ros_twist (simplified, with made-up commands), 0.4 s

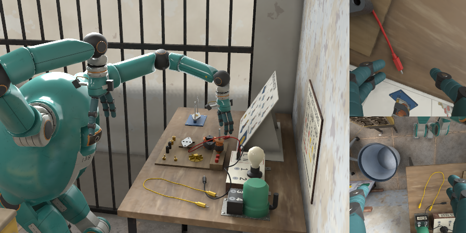R 297 -224 307, 0 0 -100, 0 100 0, 126, tips 0 -75 146, 12 74 147, -12 74 147. L 612 410 48, 8 7 -99, -44 90 3, 73, tips 0 46 146, 12 -45 146, -12 -45 146. Base. Camera 777 -1304 778, -21 91 -37, 98 22 -1

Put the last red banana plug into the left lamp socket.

right_twist: {linear: {x: 0.000, y: 0.000, z: 0.000}, angular: {x: 0.00, y: 0.00, z: 0.00}}
right_gripper: {position: 0.126}
right_thumb: {thumb_x: 0.000, thumb_y: 0.000, thumb_z: 0.000}
right_index: {index_x: 0.000, index_y: 0.000, index_z: 0.000}
right_middle: {middle_x: 0.000, middle_y: 0.000, middle_z: 0.000}
left_twist: {linear: {x: 0.008, y: -0.030, z: -0.011}, angular: {x: -0.05, y: -0.01, z: 0.00}}
left_gripper: {position: 0.049}
left_thumb: {thumb_x: 0.000, thumb_y: -0.031, thumb_z: -0.035}
left_index: {index_x: 0.000, index_y: 0.032, index_z: -0.042}
left_middle: {middle_x: 0.000, middle_y: 0.032, middle_z: -0.042}
cmd_vel: {linear: {x: 0.000, y: 0.000}, angular: {z: 0.000}}
